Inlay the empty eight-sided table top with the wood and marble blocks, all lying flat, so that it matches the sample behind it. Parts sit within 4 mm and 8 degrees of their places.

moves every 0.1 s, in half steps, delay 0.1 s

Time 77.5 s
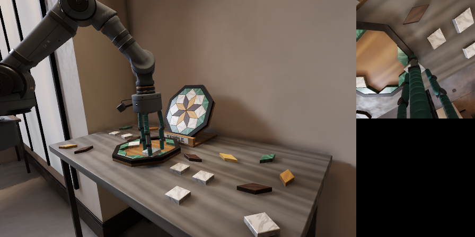C512 R471566425500600500581500442058e433450409

R471508556500504500500
R474512539500504500500
R484512521
R493510508502502499500
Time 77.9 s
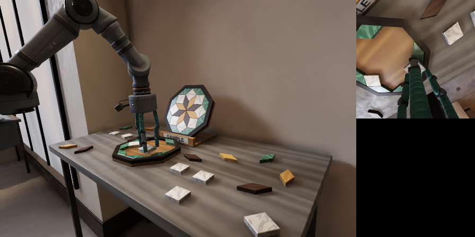C512 R466568435500600499580499440058e431451416

R498506501
hold
hold
hold
hold
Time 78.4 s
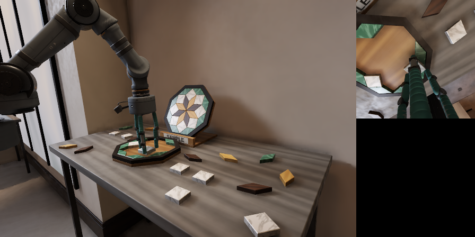C512 R466569435501600500579500439058e431451416

R499502498500498500500
R497506499500496500500
R497510499
R500510500
R500508500
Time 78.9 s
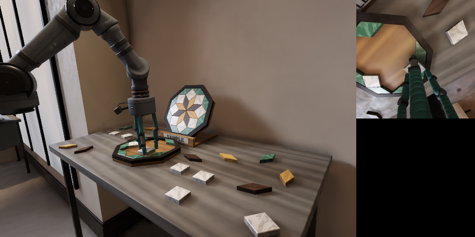C512 R465571435501600500580500441058e432452416

R501508497
R501506497
R502506499
hold
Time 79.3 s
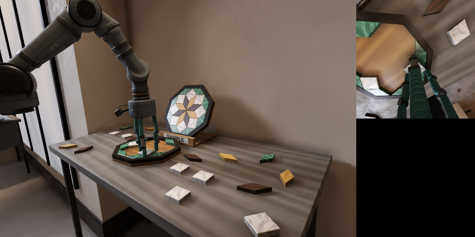C512 R466573434501600500580500441058e433453416

hold
hold
R500500500500500500515
R500500500500500500508
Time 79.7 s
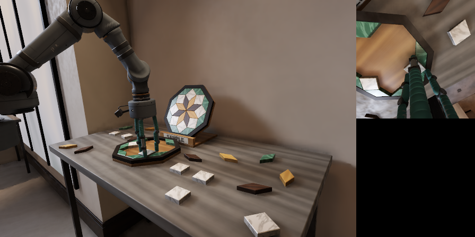C512 R466573434501600500580500440059e433453416

hold
hold
hold
hold
R505486496500500500505
